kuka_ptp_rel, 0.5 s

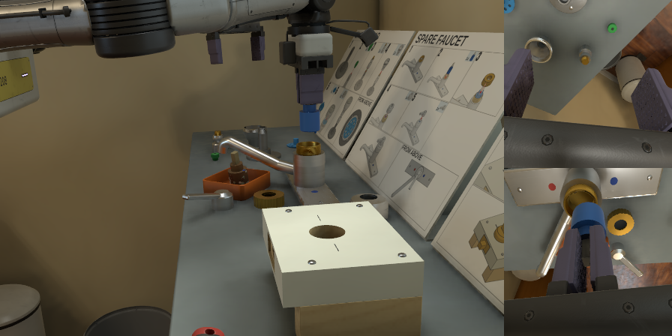R joints 91 31 -85 73 -90 95 37, 640 -204 171, 0 1 -100, 9 -100 -1, 8. L joints 95 26 -81 94 -85 97 6, 537 73 227, 3 -6 -100, -89 -45 0, 94. Torso joints 374. Camera 465 -1090 294, 8 96 -26, 99 -9 -4

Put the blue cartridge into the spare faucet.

R: PTP_REL {A1 -1.03, A2 -0.85, A3 -0.53, A4 0.39, A5 -0.91, A6 -0.98, A7 4.93}
R: GRIP(0.0)
L: PTP_REL {A1 0.02, A2 0.01, A3 0.00, A4 -0.07, A5 -0.02, A6 0.02, A7 -0.09}
